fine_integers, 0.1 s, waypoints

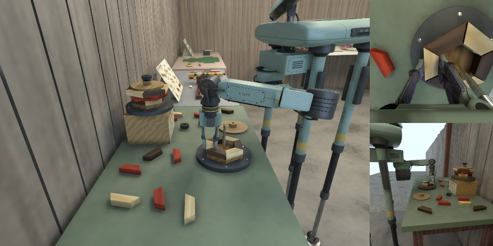R 575 137 59, 0 0 -100, -94 34 0, 29. Base. Camera 882 895 531, -24 -88 -42, -96 28 -4
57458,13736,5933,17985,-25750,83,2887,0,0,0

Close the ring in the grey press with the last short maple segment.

57457,13750,5942,17948,-25800,90,1916,-14,-4,0
